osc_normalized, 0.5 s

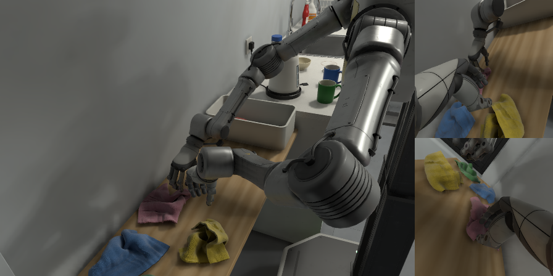R 606 237 45, 11 19 -98, 20 96 21, 27, tips 15 29 134, 25 73 136, 6 72 135, -11 72 131. L 461 361 143, 0 0 -100, -77 64 0, 35, tips 14 -25 134, 25 -76 135, 7 -76 135, -11 -76 132. Camera 139 1014 818, 35 -77 -54, -92 -38 -6

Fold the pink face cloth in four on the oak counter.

[0.003, 0.003, -0.026, 0.000, 0.000, 0.000, 0.47, 0.000, 0.000, 0.000, 0.001, -0.008, 0.000, 0.006, 0.004, 0.000, 0.000, 0.000, 0.000, 0.000, 0.000, 0.000, 0.000, 0.000, 0.000, 0.32, 0.000, 0.000, 0.000, 0.000, 0.000, 0.000, 0.000, 0.000, 0.000, 0.000, 0.000, 0.000]
